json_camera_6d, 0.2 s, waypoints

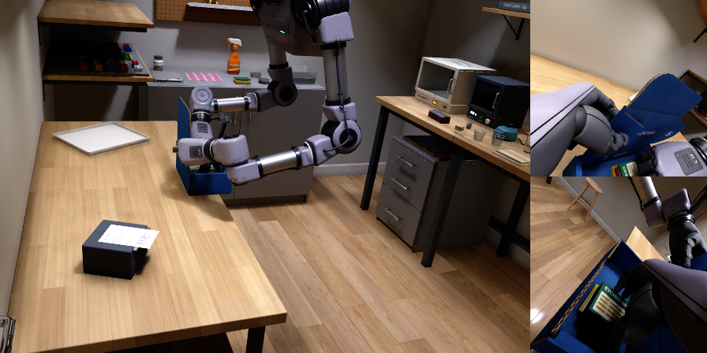R -210 -41 1590, -23 93 29, 35 36 -87, 54, tips 14 14 124, 24 83 126, 5 83 125, -12 43 56, -28 40 51. L -228 -92 1436, -22 -5 97, 98 -5 21, 8, tips 14 -37 124, 22 -60 125, 5 -60 125, -12 -43 56, -28 -40 50. Base. Camera 1485, 11 -91 -40
{"right": {"position": [-0.210, -0.041, 1.590], "rotation": [0.909, 0.098, 0.405, 0.348, 0.355, -0.868], "gripper": 0.054, "thumb": [0.014, 0.014, 0.124], "index": [0.024, 0.083, 0.126], "middle": [0.005, 0.083, 0.125], "ring": [-0.012, 0.043, 0.056], "little": [-0.028, 0.040, 0.051]}, "left": {"position": [-0.228, -0.092, 1.436], "rotation": [-0.041, -0.997, -0.063, 0.975, -0.054, 0.213], "gripper": 0.008, "thumb": [0.014, -0.037, 0.124], "index": [0.022, -0.060, 0.125], "middle": [0.005, -0.060, 0.125], "ring": [-0.012, -0.043, 0.056], "little": [-0.028, -0.040, 0.050]}, "base": [0.000, 0.000, 0.000]}

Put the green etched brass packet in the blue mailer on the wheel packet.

{"right": {"position": [-0.208, -0.061, 1.582], "rotation": [0.904, 0.104, 0.414, 0.359, 0.339, -0.870], "gripper": 0.056, "thumb": [0.014, 0.013, 0.124], "index": [0.024, 0.085, 0.126], "middle": [0.005, 0.084, 0.125], "ring": [-0.012, 0.043, 0.056], "little": [-0.028, 0.040, 0.051]}, "left": {"position": [-0.228, -0.089, 1.435], "rotation": [-0.032, -0.998, -0.054, 0.982, -0.042, 0.182], "gripper": 0.014, "thumb": [0.015, -0.032, 0.124], "index": [0.021, -0.061, 0.125], "middle": [0.005, -0.063, 0.125], "ring": [-0.012, -0.041, 0.060], "little": [-0.028, -0.039, 0.054]}, "base": [0.000, 0.000, 0.000]}
